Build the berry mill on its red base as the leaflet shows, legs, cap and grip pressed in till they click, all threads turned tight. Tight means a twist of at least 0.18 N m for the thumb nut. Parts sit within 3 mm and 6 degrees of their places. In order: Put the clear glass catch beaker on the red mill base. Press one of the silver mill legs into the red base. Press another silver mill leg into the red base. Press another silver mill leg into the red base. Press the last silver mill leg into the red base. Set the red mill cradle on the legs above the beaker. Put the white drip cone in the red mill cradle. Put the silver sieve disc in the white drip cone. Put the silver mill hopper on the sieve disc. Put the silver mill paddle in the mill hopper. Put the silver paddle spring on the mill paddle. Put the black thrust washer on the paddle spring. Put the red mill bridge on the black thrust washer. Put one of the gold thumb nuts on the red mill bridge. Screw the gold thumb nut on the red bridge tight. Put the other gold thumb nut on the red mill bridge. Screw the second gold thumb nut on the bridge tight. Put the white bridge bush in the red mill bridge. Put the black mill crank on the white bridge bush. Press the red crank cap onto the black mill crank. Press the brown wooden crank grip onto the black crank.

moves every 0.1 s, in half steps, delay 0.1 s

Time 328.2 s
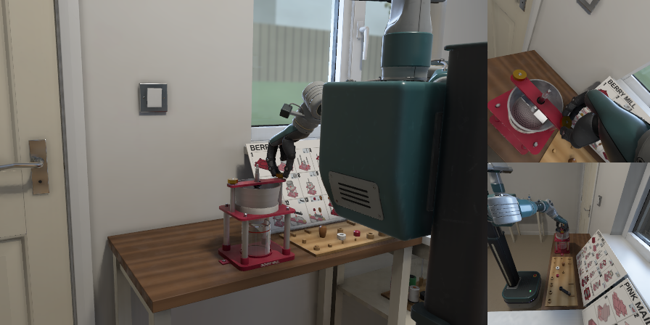C510 R526556524500600499441501581018t515531624i524564625m506565625r490541557l479539553e622493518

R495498497502614498500r500502499l500501499
R495498497500614498500e383484504
R495500497500614498500e387470492
R495500497502598498500e405452479
R497498494502558498500
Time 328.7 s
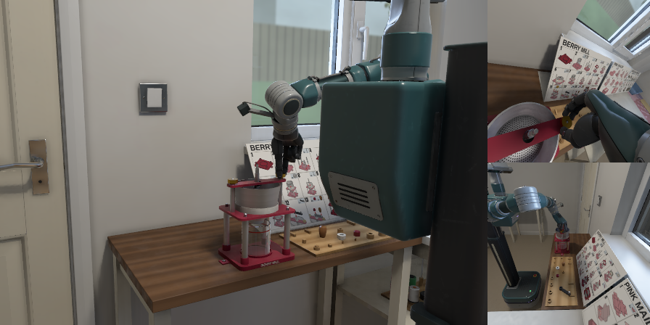C510 R526556524499600500534501594018t514531624i524564625m506565625r490543556l478541551e595487520

Re480484491
hold
R497498496500500498500
hold
hold
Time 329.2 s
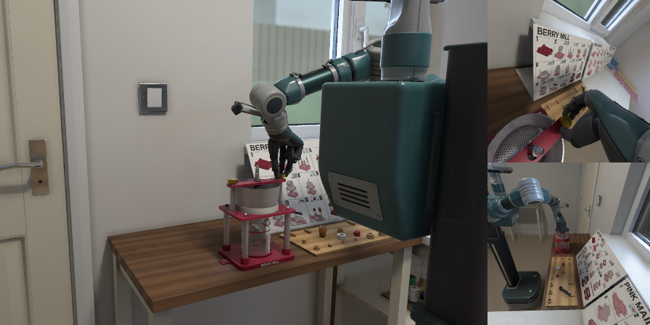C510 R526555524500600500557500582018t515532624i524564625m506565625r490543556l478541551e588482518

Rt503510497m500493498l500501500
Rt501504499i499497499m500497499
Rt500499500i500501500m500501500l500499500
Rt500499500i500501500m500501500l500499500
Rt500498500i500502500m500502500
Rt500497500i500502500m500502500
Rt500495500i500504500m500504500
Rt500494500m500505500r500499502l501498502
Rm500503500r500498506l501499505
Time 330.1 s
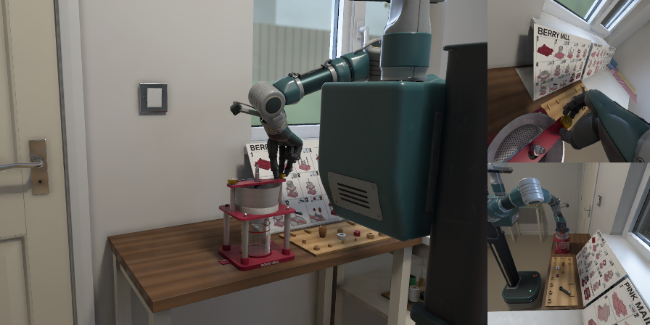C510 R525555524501600500557499582026t514528624i524568626m506569625r490543556l478541551e587482517

Rt501497500m500499500r500498504
R500500498500498500500r500497504l501500503
R500500498500466500500r500499505l501500502
R502500498500424500500i499500500
R503498495500394502500l500500502e593498501
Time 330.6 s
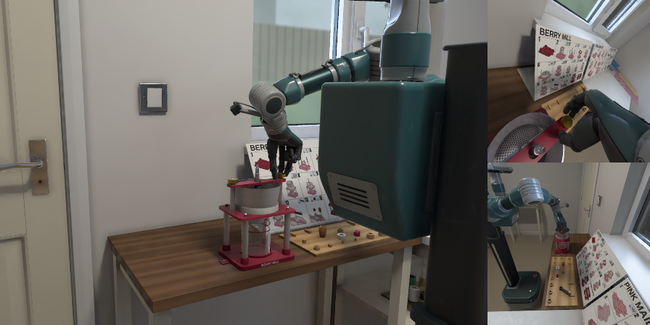C510 R525556524501600500550500586032t515523624i524571626m506570625r490539562l479539556e589482518

R503496495500386502500l500500502
R501498496500386502500r500500501
R500498498502388502500l500500502e616532492
R502500498502392502500
R502498498500396502500e592524481
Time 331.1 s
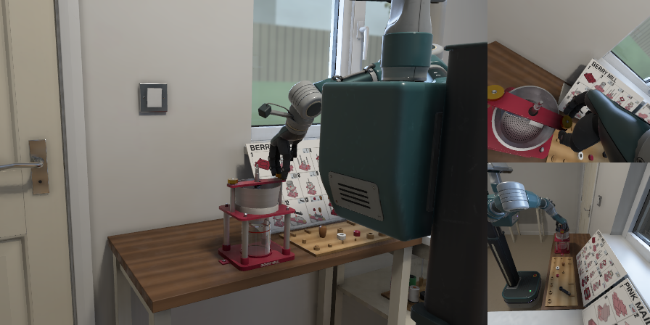C510 R526556524501600500459501591032t515523624i523571626m506570625r490540566l478539559e615485517

R502498498500404500500
R500496500500414502500
R498498498500422502500
R498500500498424502500
R498500500500422502500e510562513
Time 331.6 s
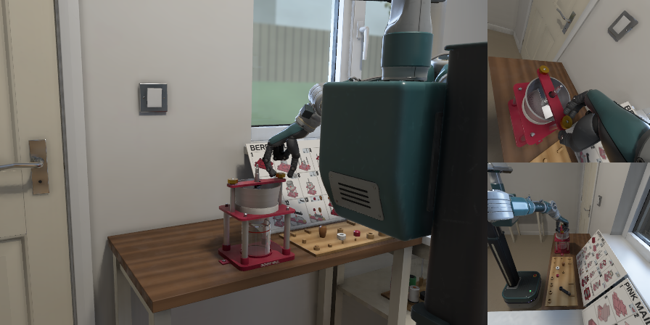C510 R527556524501600500406501534032t515523624i523571626m506570625r490540566l478539560e630491515

R500498502500422502500e499580518
R502500502500416500500e481586523
R500500500500404498500
R496500499500394498500
R493498497500388500500
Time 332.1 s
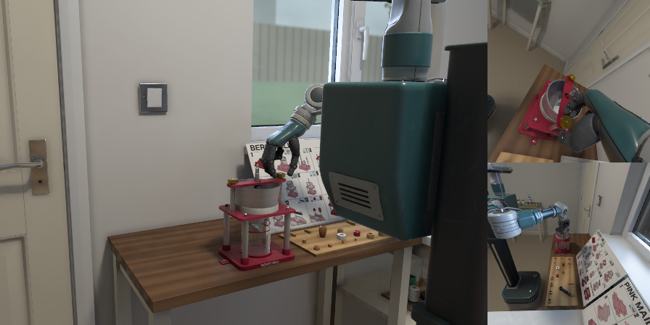C510 R527556525501600500407501463032t515523624i523571626m506570625r490540566l478539560e627507519

R495500497500386500500e404512523
R497500496500386500500
R498498498500410498500
R498498498500452498500
R500500498502484498500
